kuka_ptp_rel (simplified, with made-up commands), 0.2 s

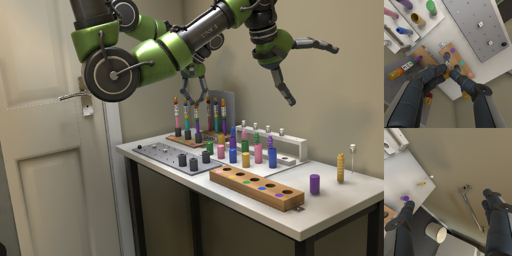R joints 16 2 118 9 -104 13, 578 -349 300, 78 -24 -58, 47 -39 79, 126, tips 0 -75 146, 12 74 147, -12 74 147. L joints -4 44 38 -26 -113 -43, 650 226 167, 0 0 -100, -73 68 0, 5, tips 0 12 146, 12 -10 147, -12 -11 147. Torso joints 779. Base. Camera -174 -952 416, 55 80 -24, 81 -58 -7

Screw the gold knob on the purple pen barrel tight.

L: PTP_REL {A1 -0.86, A2 -3.57, A3 6.65, A4 -5.64, A5 3.78, A6 -13.26}
L: GRIP(0.0)
L: SET_thumb({thumb_x 0.0, thumb_y 1.6, thumb_z -0.6})
L: SET_index({index_x 0.0, index_y -2.7, index_z -0.9})
L: SET_middle({middle_x 0.0, middle_y -2.7, middle_z -0.7})
